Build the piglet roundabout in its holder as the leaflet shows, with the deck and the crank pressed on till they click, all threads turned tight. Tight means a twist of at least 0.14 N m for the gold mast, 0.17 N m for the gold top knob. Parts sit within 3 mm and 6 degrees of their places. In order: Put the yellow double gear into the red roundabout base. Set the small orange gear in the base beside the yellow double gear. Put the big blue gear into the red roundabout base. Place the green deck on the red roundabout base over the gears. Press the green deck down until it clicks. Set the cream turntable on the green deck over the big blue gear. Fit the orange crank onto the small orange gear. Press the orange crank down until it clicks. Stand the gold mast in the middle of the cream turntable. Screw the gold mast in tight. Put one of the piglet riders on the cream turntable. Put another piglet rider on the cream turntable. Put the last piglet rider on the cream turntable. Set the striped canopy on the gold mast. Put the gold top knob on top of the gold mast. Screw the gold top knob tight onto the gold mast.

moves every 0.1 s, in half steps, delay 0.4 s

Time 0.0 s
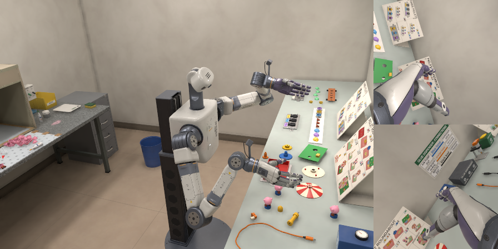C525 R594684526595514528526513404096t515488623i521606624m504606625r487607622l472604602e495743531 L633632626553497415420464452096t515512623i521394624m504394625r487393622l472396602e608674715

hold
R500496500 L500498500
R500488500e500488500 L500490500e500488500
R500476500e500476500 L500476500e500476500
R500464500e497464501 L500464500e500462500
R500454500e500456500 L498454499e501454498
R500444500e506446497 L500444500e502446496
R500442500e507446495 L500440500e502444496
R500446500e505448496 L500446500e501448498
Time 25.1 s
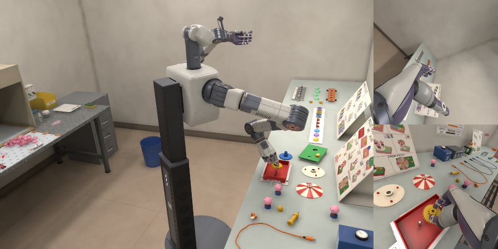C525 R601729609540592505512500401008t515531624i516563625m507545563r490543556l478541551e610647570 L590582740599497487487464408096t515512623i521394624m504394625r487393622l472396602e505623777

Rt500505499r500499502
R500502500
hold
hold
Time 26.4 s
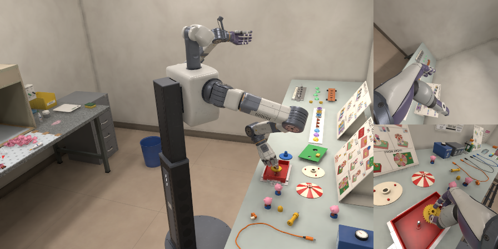C525 R601732608539592507511503401009t515529625i515563625m507544566r490541559l478540553e609649569 L590582740599497487487464408096t515512623i521394624m504394625r487393622l472396602e505623777

R500518500
Rt500504499i500496499
Rt500501500i500499500
Rt500499500i500501500
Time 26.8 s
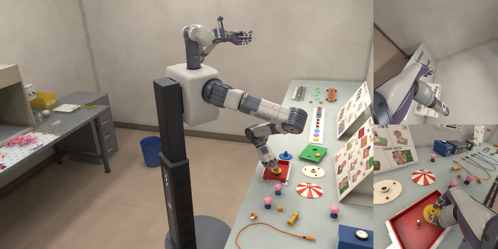C525 R601736608539592507511503401008t515530624i515563625m507544566r490541559l479540554e608651570 L590582740599497487487464408096t515512623i521394624m504394625r487393622l472396602e505623777

Rt500497500i500503500
Rt500495500i500505500
Rt500494500i500506500m500500502r500500502l500500502
Rt500496500m500501504r500498503l500499504
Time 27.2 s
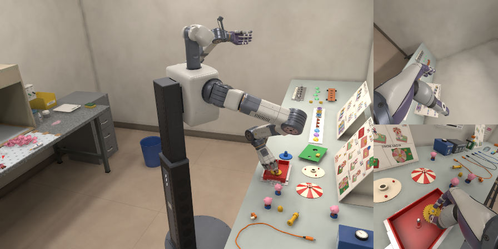C525 R601738608539592507511503401009t515529624i515563625m507544567r490541559l479540554e608652571 L590582740599497487487464408096t515512623i521394624m504394625r487393622l472396602e505623777

Rr500498504l500499504
Rm500500505
Rr500500502
Rr500500502l500500501
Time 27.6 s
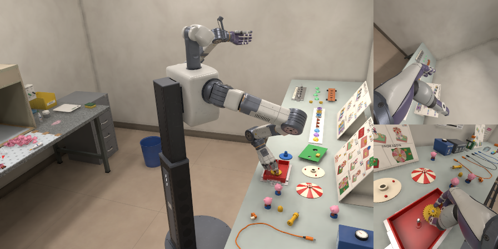C525 R601738608539592507511503401017t515524625i515568625m507544567r490541560l479540555e608652571 L590582740599497487487464408096t515512623i521394624m504394625r487393622l472396602e505623777

hold
Rr500501501
Rr500501501
R500490500
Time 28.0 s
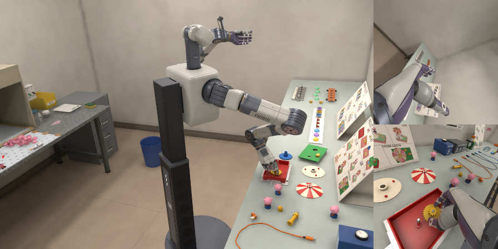C525 R601738608539592507511503401020t515523624i515571625m507544573r490539564l479539558e608652571 L590582740599497487487464408096t515512623i521394624m504394625r487393622l472396602e505623777

R497472501
R495452504
R491444513500502500500
R488448536500504500500m499500501e513486532
R482464569499508497500e525492585
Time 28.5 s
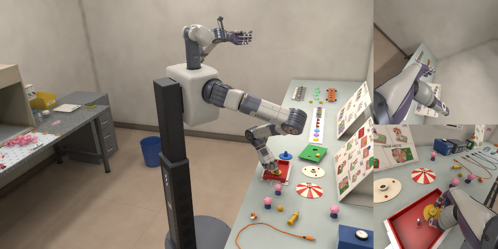C525 R601737608539592507511503401020t515523624i515571625m507544574r490540566l478539559e608652571 L590582740599497487487464408096t515512623i521394624m504394625r487393622l472396602e505623777

R479478600497510496500e531488638
R476486619497512496500e526478670
R474486627497512496500e514466676
R472486627498514495500e495466673
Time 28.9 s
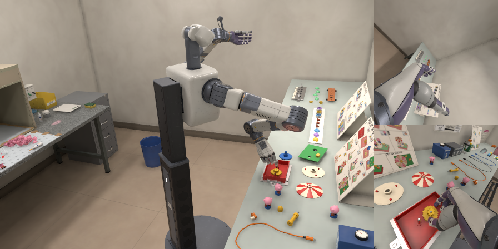C525 R599727612539592507509503400020t515523624i515571625m506544574r490540566l478539559e609648571 L590581740599497487487464408096t515512623i521394624m504394625r487393622l472396602e505623777

R472490623497514496500e482464660
R475496613497512496500e471474636
R481506587499508497500
R489518551
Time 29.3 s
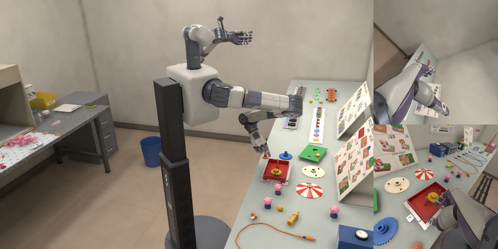C525 R594724634542591502502502400020t515523624i516571625m506544574r490540566l478539559e614645599 L590582741599497487487464408096t515512623i521394624m504394625r487393622l472396602e505623777

R498524517500502500500
R502518501
R501510498
hold
